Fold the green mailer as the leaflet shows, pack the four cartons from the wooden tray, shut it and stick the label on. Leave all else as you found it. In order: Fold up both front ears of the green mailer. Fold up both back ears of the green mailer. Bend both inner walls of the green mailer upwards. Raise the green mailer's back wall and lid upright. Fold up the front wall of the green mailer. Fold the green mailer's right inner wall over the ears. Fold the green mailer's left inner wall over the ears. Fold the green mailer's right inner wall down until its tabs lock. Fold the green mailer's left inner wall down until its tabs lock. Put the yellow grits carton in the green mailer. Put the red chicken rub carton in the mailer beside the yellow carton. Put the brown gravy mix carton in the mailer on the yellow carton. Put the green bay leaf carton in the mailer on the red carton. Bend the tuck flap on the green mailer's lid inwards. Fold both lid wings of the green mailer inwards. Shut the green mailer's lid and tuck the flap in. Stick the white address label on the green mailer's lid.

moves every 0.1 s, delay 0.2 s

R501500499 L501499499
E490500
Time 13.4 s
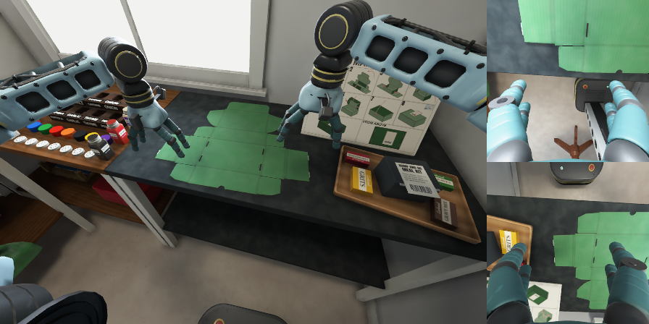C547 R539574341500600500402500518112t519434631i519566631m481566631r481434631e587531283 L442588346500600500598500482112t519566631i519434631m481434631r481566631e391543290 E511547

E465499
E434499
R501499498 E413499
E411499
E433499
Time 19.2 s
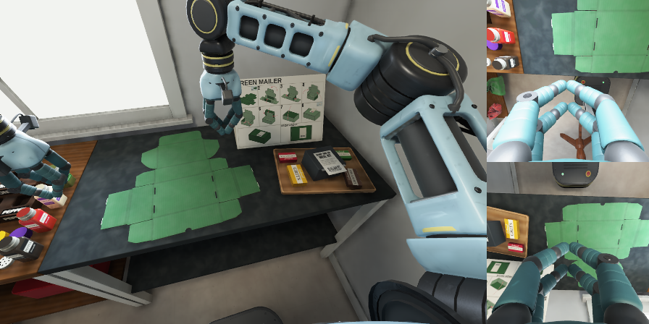C547 R487569347500600500403500474000t519495632i519509632m481507632r481493632e555529315 L398583310500600500597500526000t519504631i519492631m481493631r481507631e376542237 E485547

Lt500497499 B525552491
Li500505498 B521545492
B517537493
B513527495
B507515497
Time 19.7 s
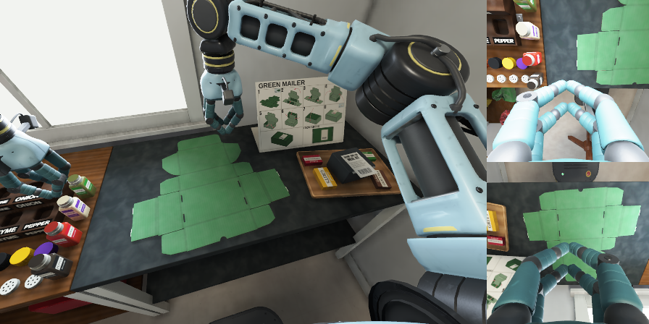C547 R488569347501600500403501474000t519496631i519508631m481506631r481494631e557529314 L398583309501600500597500526000t519504631i519492631m481494630r481506630e377541237 E485547

Rt500502498
Ri500495497 Lt500498499
Rm500497498 Li500504498
Rt500503499i500496498r500503498 Lm500503499
Lr500497499
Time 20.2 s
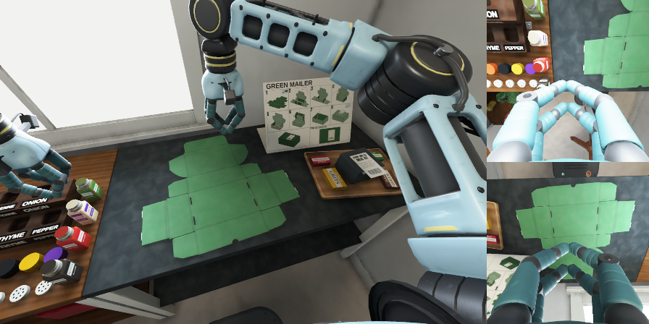C547 R488569347500600500403500474000t519495630i519508631m481506631r481494631e557529315 L399582309500600500597500526000t519504631i519492631m481494630r481506630e376541237 E485547

hold
Rt500502499
Ri500496498 Lt500498498
Li500504498
hold
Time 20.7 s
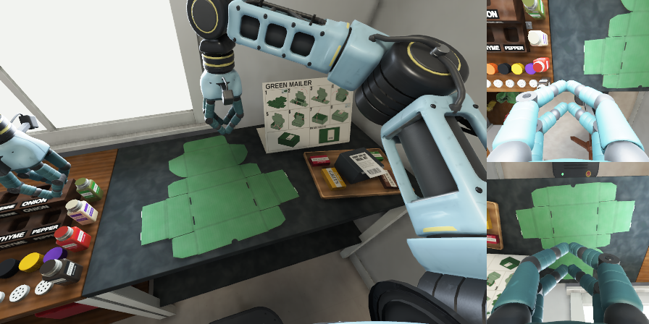C547 R487569347501600500403500474000t519495631i519508631m481507630r481493630e556529315 L398583309500600500597500526000t519504631i519492631m481493631r481507631e376542237 E485547

Lt500498499
hold
hold
hold
R502502499499500501500i500497498
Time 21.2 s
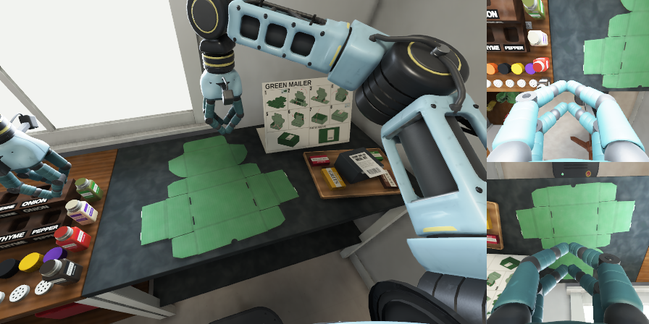C547 R487569347500600500403500474000t519495630i519508631m481507630r481493630e556529315 L398582309500600500597500526000t519505630i519492631m481493631r481507631e376542237 E485547

R502508498497498503500
R503517498494497506500e510518505
R506528497491495510500i500496499e517530508
R509538496488494514500e523541509
R513546494485494518500e533554506 Lr500496498
R519552493485495521500e540562502 Lm500504498
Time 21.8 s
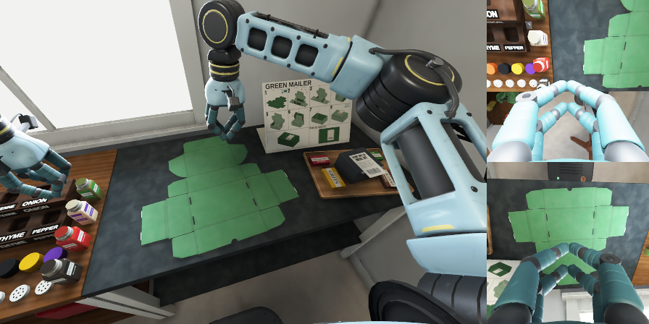C547 R488575346493600493405492471000t519495630i519508630m481507630r481493630e558533316 L398582309500600500597500526000t519505630i519492631m481493631r481507631e376542237 E485547

R526556492485497523500e546565494 Li500503498
R534559492487499524500e552566484
R542559491490502523500e556565473
R550559490493504521500e558557464
R557556489497506517500e558547456
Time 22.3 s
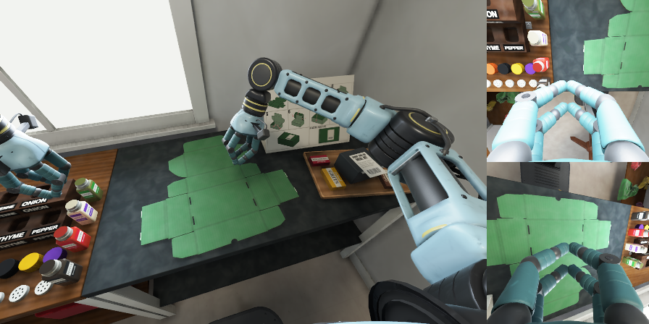C547 R496596343466590472414458471000t519495630i519508631m481507630r481493630e575557316 L398582309500600500597500526000t519505630i519492630m481494630r481506630e376542237 E485547

R562552487500507512500e556535451
R563546485503507508500e552523449 Lm500503499r500497499
R561540483505505504500e546511451
R556533482506503500500e539501456
R550526482506501498500e531494463
